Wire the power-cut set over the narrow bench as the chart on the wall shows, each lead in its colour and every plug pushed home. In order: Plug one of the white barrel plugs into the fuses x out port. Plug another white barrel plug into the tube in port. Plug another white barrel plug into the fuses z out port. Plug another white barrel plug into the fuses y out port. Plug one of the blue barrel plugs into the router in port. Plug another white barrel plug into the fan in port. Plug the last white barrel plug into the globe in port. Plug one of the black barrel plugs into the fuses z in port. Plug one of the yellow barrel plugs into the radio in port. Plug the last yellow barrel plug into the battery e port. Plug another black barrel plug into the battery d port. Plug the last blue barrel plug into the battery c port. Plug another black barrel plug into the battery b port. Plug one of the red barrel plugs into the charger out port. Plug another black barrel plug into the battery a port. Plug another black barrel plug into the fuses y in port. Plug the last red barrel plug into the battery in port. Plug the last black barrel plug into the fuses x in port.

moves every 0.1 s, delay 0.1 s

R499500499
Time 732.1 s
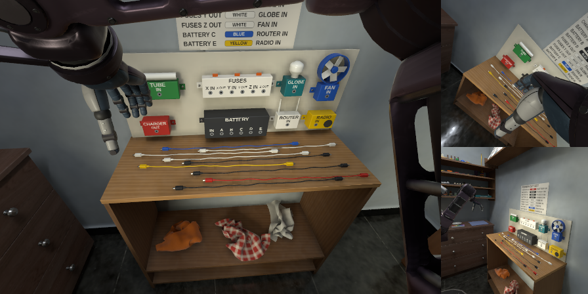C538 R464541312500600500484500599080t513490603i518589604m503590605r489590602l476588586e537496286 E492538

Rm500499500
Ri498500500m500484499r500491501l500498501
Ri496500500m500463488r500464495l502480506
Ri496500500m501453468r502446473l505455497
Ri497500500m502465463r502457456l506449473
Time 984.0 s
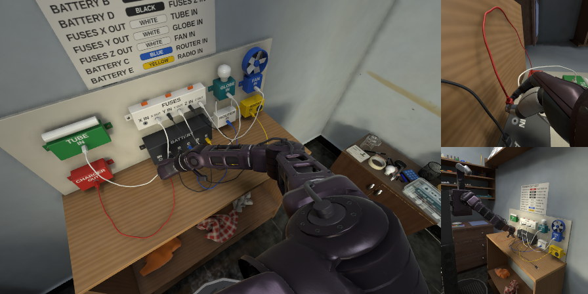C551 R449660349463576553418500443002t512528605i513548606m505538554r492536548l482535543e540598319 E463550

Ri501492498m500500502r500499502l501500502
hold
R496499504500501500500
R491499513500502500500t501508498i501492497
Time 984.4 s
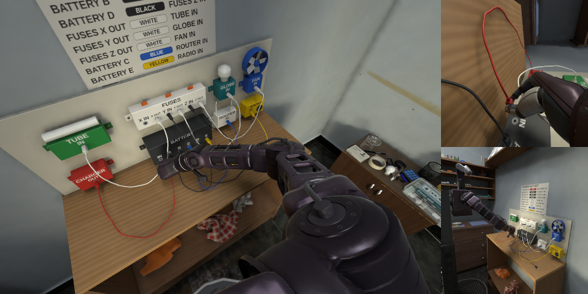C551 R449660349464576553417500444002t512527605i513548606m505538556r492535550l482535545e539598319 E463550

R488499517500503499500
R489500516
R492500512
R495499508
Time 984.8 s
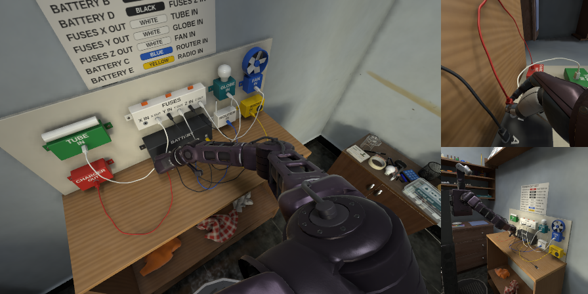C551 R445660356466577554416500446002t512527605i513548606m505538556r492535550l482535545e533598319 E463550

R496499506
R496499505
R496499503
R498499502t500510497i501491497m500499500
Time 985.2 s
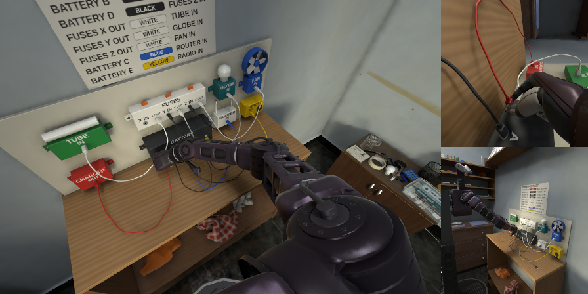C551 R443660358466577554416500446002t514527605i513547606m505538556r492535550l482535545e530598320 E463550

Rt500511497i502490497l500500499
Rt500512496i502489496m500500499r499501499
Rt500513496i502487496m500500498r499501498l500500498
Rt500514496i502486495
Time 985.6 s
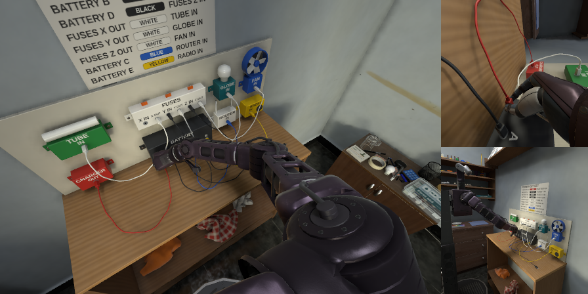C551 R443660358466577554416500446002t514528605i514547606m505537555r491536549l482535544e530598319 E463550

Rt501520493i504480492m500500499
R499499501t502530486i506470484
R499499503500499500500t504536481i508465478
R499499504500497500500m500500499
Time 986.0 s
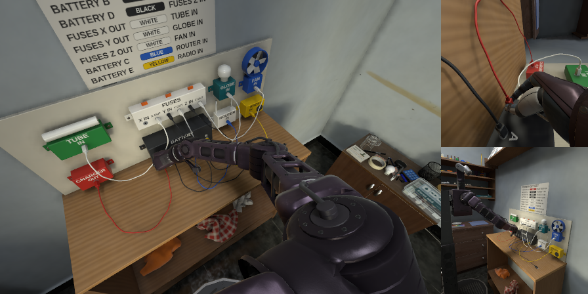C551 R443660359465577553417500445001t514529605i514547606m505537554r491536548l482535543e530599320 E463550

R498499506501496500500r500500499
R497499507501495500500t504536480
R497499507500495500500
R497499508
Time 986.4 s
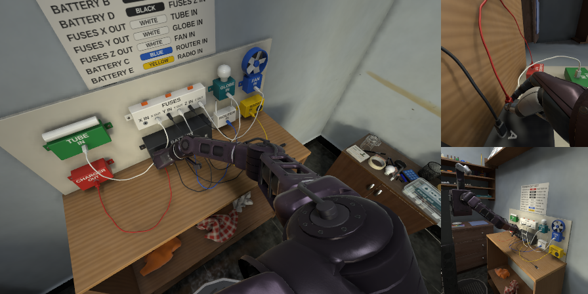C550 R443660360462577551420500440000t515529605i514547606m505537553r491536547l482535543e527599319 E463550

R497500509
R497499509
R497499509
R497500509
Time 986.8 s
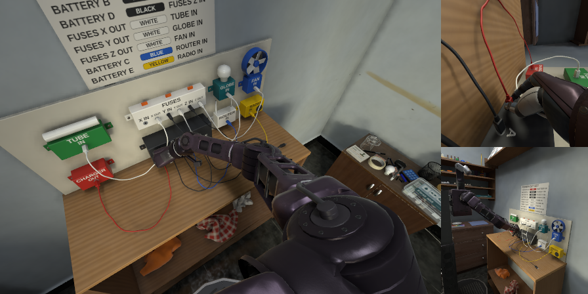C550 R442660361461578550421500439000t516530605i514547606m505537553r491536547l482535543e525599320 E463550

hold
hold
R498501505502504500500
R499501500502507500500t501530485i507467481m500501499
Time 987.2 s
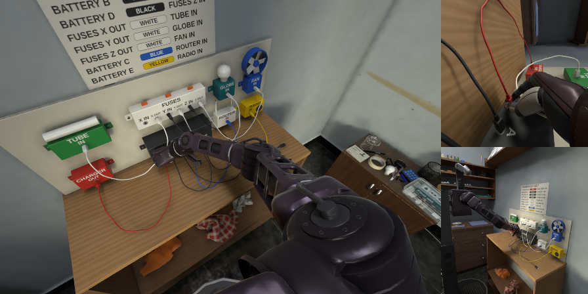C550 R442660361462577551420500440000t516530604i514548606m505537553r491536547l482535543e525599320 E463550

R500501497501507500500t500527487i506470484
R500501495500506501500t500525489i505472486
Rt501524490i505474488
Rt502523490i505475488
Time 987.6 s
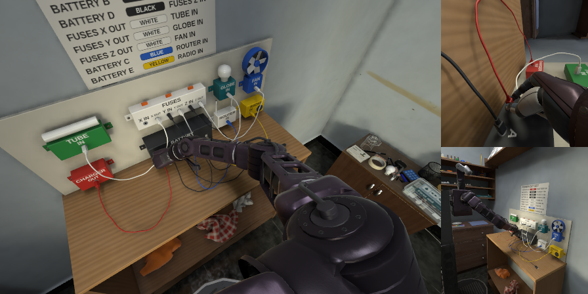C551 R443660359465577554416500446001t513529605i513547606m505538552r491536547l482535543e529599319 E463550

Rt502520493i504479491r500501499
Rt501514496i503485495l500501499
Rt501513496i503486495
R500500498t501512497i502488496m500499501r500500501l500500501
Rt500505498i499496498m500499504r500500503l500500502
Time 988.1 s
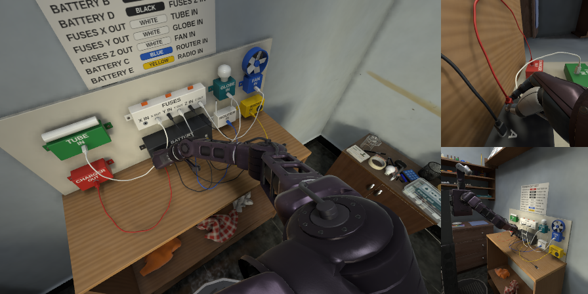C551 R443660359465577554416500446002t513528605i515548607m505538553r491536547l482535543e529599319 E463550

Rt500497499i499506499m500500506r500499505l500499504
Rt500494499i499509499m500499508r500498504l500498504
R503494495i499509499m500499506r500499503l500499503e507493505
R507486489t500496500
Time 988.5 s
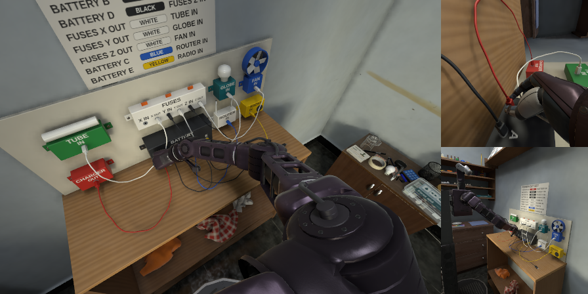C551 R444659358466577554416500446011t513523604i513556605m505536561r492535552l481534547e530598320 E463550

R513479479497500498500i499502500r500500502l500500501
R519475468492500495500m500500501l500500501
R523473462487500492500i500499500r500500502
R525474458483500489500l501500501
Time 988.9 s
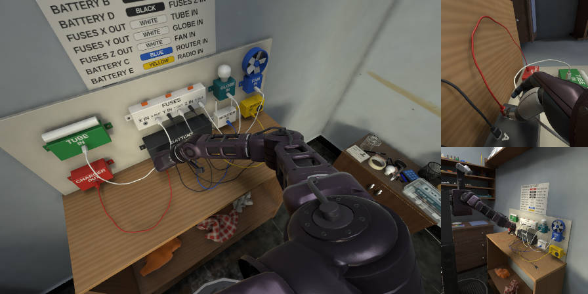C551 R451651348470583547416500446012t512522604i513557605m505536562r492535554l481534548e542591324 E463550

R524477459483500489500r500500501
R522480463485500491500r500499501
R518484470488500493500t500501500l500500501
R514487476492500495500
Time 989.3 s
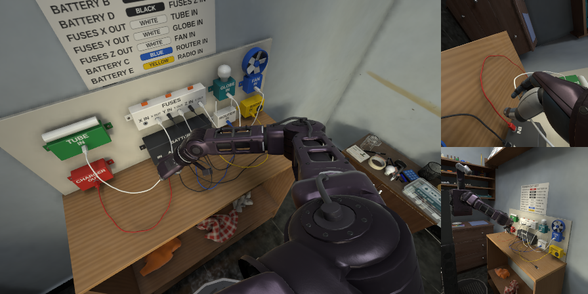C551 R461643332483594528415501447012t512522604i513557605m505536562r492534555l482534549e550585325 E463550

R509491483495500497500l500499501
R504496490
R501499497499500499500
hold
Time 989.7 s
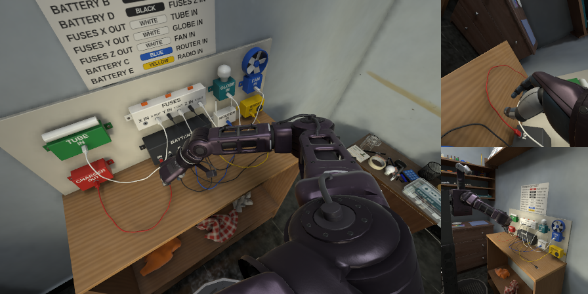C551 R463641329485595526415501447011t513522604i513557605m505536562r492534555l482533550e552584325 E463550

hold
hold
R511500505500501500500
R524500513501503500500
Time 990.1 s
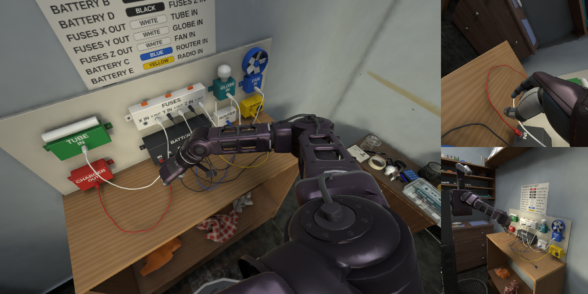C551 R465641330485596526415501447011t513522604i513557605m505536562r492534555l482533550e553583325 E463550

R538500521502507499500
R546500526503512499500
R552501530505517499500
R554500531506520499500
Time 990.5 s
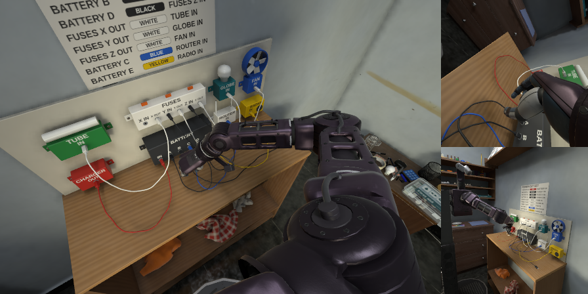C551 R482642341490595531408504461011t513522604i513557605m505536562r492534555l482533550e567577322 E463550

R555500531506523498500
R555500531507525498500
R554501531507526498500
R554501532508528498500
